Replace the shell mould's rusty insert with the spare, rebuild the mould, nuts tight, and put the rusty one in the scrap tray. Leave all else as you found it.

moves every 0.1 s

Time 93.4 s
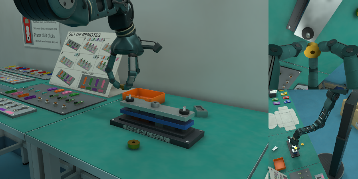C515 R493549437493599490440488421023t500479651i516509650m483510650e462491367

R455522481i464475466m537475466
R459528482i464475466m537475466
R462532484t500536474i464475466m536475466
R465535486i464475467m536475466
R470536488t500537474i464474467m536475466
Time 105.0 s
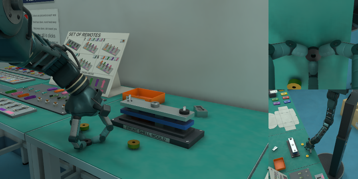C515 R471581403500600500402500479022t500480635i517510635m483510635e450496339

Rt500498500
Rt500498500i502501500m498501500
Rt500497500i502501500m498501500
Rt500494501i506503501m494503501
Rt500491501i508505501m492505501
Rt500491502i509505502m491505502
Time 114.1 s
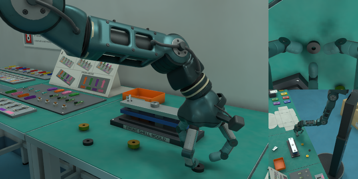C515 R538574371500600500400500507042t500470636i525514636m475514636e464495345

hold
hold
hold
Rt500498502i502501502m498501502
Rt500487511i512507511m488507511
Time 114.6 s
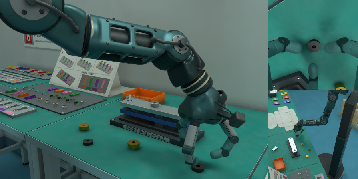C515 R538574371500600500400500507045t500469637i527515637m473515637e464495345

Rt500470516i529517517m472516517
Rt500460514i538522514m462522514
Rt500463505i534519505m466519505
Rt500474499i521512499m479512499
Rt500487498
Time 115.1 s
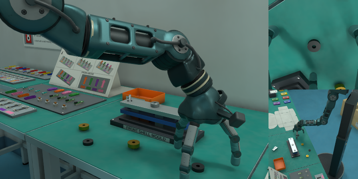C515 R538574371500600500400500507144t500421653i570540653m430540653e464495345

Ri503502499
hold
hold
R497495507500497500500
R492488516500492500500
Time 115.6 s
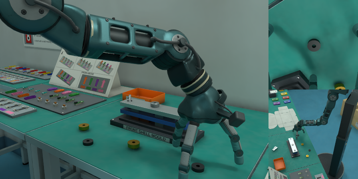C515 R537573373500600500400500506148t500415652i573542652m427542653e464495345

R488481526500488500500
R484476533500485500500
R483473536500483500500
R483473537500482500500
R483474537501482501500
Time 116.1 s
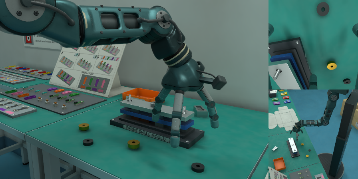C515 R530560390501600499403501478148t500416652i573542652m427542653e460495346

R483474538501482501500
R482481540500481501500
R481491542500480500500
R480501542500480500500
R481509541501480501500
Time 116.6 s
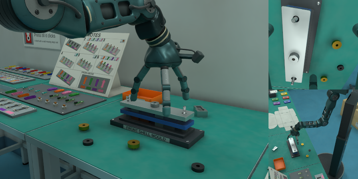C515 R520553411501600499417501445148t500416652i573542652m427542653e462495352

R484513534501484501500
R489514524501489500500
R494510513501494500500
hold
hold
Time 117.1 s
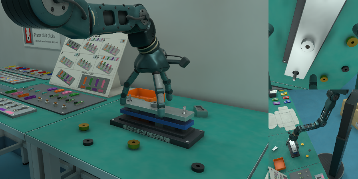C515 R515558423500600500428500430148t500416652i573542652m427542653e464493357

R501500499500500500500
hold
Rt500502500i497498500m503498500
R500500500t500509502i490494502m506497500
Rt500509502i481489505m506497500
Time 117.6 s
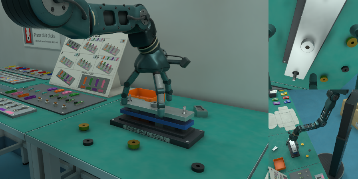C515 R515558423500600500428500430140t500421653i567538654m432539653e464493357

Rt500509501i480489503m507496500
Rt500508500i483490501m506497500
Rt500508500i488493499
Rt500509500i490494498
Rt500510499i491495497
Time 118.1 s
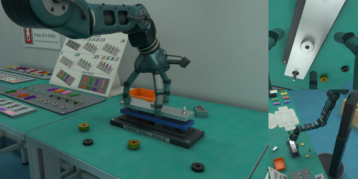C515 R515558423500600500428500430108t500435654i543525655m438536653e464493357

Rt500509498
hold
hold
hold
hold
R499511501
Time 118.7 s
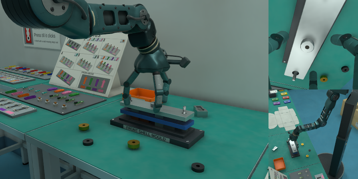C515 R515558423500600500428500430099t500442652i539522653m438536653e464493357

R499522501
R500525500500499501500
R500521500
R500512500500500500500
R500504500
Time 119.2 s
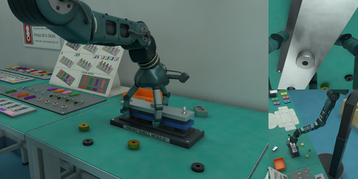C515 R515569423500600500429499430099t500442652i539522653m438536653e465493359

hold
hold
Rt500510500i491495500m508495500
Rt500523500i483490500m524486501
Rm524486500
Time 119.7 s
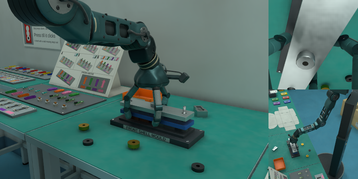C515 R515569423500600500429500430081t500452653i532518653m447531653e465493359

Rt500516500m518490500
Rt500524497i486492497m520489496
Rt500533493i485491496m524486495
Rt500538490m524486495
Rt500541486m522487496
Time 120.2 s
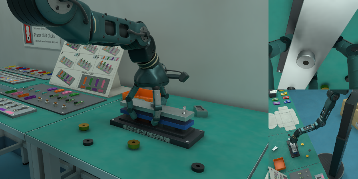C515 R515568423500600500429500429068t500455655i528516655m458524653e465493359

Rt500541485i486491496
Rt500541485i486491496m521487496
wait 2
R499498500499500500500
R499495500499499499500
R500492500
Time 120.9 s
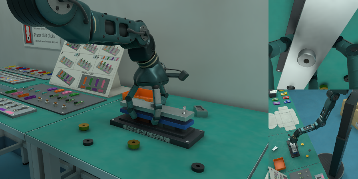C515 R515567423501600499431500428068t500455655i529517655m458524654e465493359

R500489500
R500488500
R500489500
R500492500
hold
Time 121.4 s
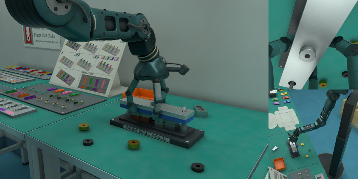C515 R515564423501600499430500428068t500455655i529517656m458524654e464493358

hold
hold
R500492500500501498500
R499486500500501497500
R499482500
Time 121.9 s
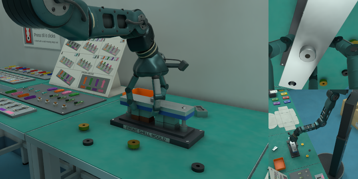C515 R515560423503600499430501429068t500455655i529517656m458524654e464493357

R499480500
R500479500
R499477499
R493477496
R483482493
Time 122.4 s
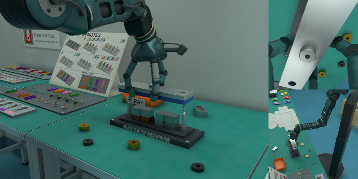C515 R513550422503600499430501429068t500455655i529517656m458524654e462494356

R469497487500499500500
R458511482
R454522479
R456525481
R457528482
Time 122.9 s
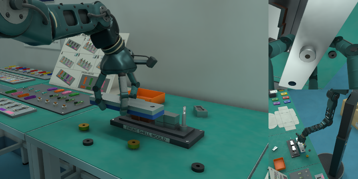C515 R491559413503600499430502428068t500455655i529517656m458524654e452496342

R461529483
R473528488500499501500
R487525494
R496518499
R499511500
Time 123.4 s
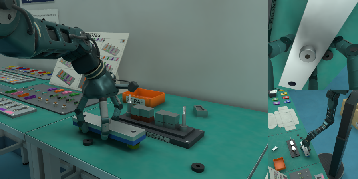C515 R481573409502600499431501428068t500455655i529517656m458524654e450496336

R500504500
hold
hold
hold
hold
Rt500475498i514508500m482511500
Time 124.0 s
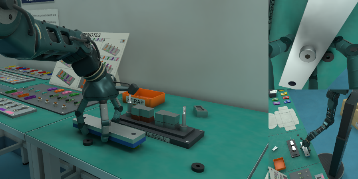C515 R481574409502600499431501428068t500455655i529517656m458524654e450496337

R500498500501500499500t500463494i519511499m474515496
Rt500460494i519511499m473515496
R499503498t500484496i509505498m481511495
Rt500511502i497498499m498501500
R500501500t500521503i493496498m505497501
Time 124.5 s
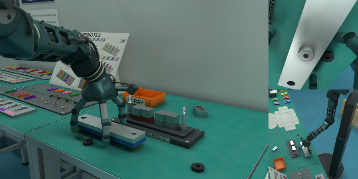C515 R481574409503600500431502428123t500423650i545526654m430540650e450496336

Rt500518502m508496502
Ri496498499
Rt500504500
Rt500502500
hold
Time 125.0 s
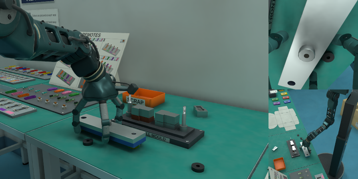C515 R481574409503600500431502428100t500441652i539522653m438536652e450496336

hold
R500487500i508505499m503499500
R502474502500502501500t500503500m507496500
R510467510500509501500t500504500m511494500
R519468519500518501500t500503500i503502500m511494500
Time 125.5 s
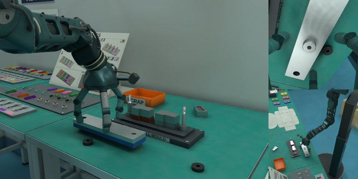C515 R482565411502600500427501431099t500444652i546526652m444532652e450496337

R527472527500525500500t500499500i500500501m501499500
R531476532500529500500t500511499i487492499m512493500
R533478533500531501500t500501500i501500500m502499500
R533481532500531501500t500499500m504498500
R532491532500530500500i507504500
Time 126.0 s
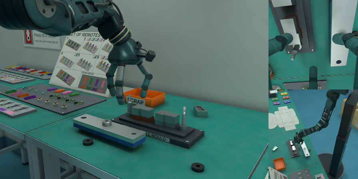C515 R499552427500600500403500477088t500448652i544525653m453527653e459493361

R531503530500528500500
R524512524500522500500
R517516516500516500500
R508512508
R502504502501502500500
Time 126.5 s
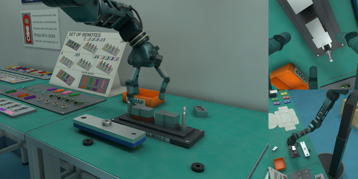C515 R510557438500600499401500513092t500446652i547527652m453527653e468483381

hold
hold
hold
hold
Rt500522500i501501500m519489500
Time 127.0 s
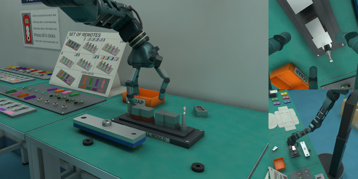C515 R510557437500600500401500513092t500446652i547527652m453527653e468483380

Rt500527501m517490501
Rt500526500m517490501
Rt500515499m517490499
Rm513493499
hold
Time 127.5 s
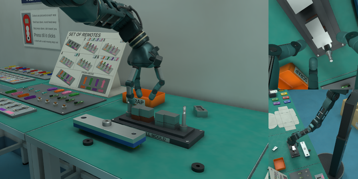C515 R510557437500600500401500513052t500477652i548528652m478513653e468483380

R500500500
hold
hold
R500501500
R500505500e500505501
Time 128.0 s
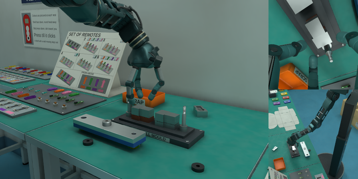C515 R510557437500600500401500513049t500478652i548528652m481511652e468483380

R500508500e500509500
R500506500e500507500
hold
hold
hold
R500507498500501499500
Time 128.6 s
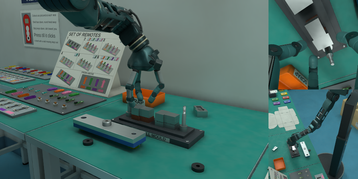C515 R510559437500600500401500513049t500478652i548528652m481511652e468486380

R500513498
R500514498
R500510499
R500506499
hold
